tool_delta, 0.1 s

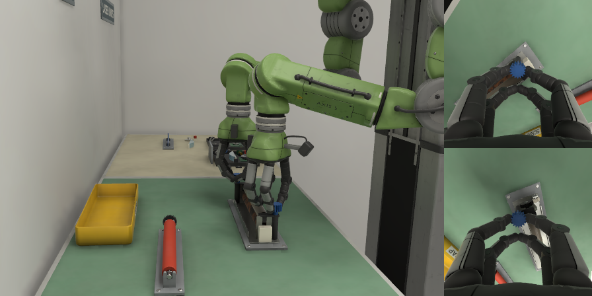R 42 295 1147, 0 100 0, 98 0 -21, 18, tips 18 -16 146, 18 18 146, -18 5 143, -18 -5 143. L 99 295 938, 0 100 1, -57 0 -82, 18, tips 18 16 147, 18 -18 147, -18 -6 143, -18 6 143. Base. Camera 377, 0 19 98, 100 -2 0

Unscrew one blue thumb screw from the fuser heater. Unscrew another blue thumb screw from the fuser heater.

R502509500500500441485t500517493i500477490m500488494r500512494 L505509500499500440485t500488496i499516494m500504498r500496498 B500500500
